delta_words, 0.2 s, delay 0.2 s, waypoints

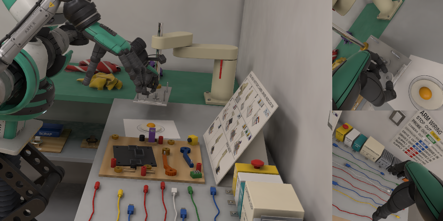R -92 324 1175, 0 100 0, 100 0 -7, 96, tips 15 -12 123, 21 106 124, 4 106 125, -13 107 122, -28 104 102. L -19 599 2037, 0 100 -1, -45 -1 -89, 11, tips 18 -28 107, 18 -64 108, 7 -45 64, -10 -42 57, -22 -41 53. Base. Camera 713, 2 31 95, 100 -8 0

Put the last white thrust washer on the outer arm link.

R right 0 L left 5 up 3 away 43 cw 1 close 11t500497498i501505498m500501501r500500500l500500500 B500500500
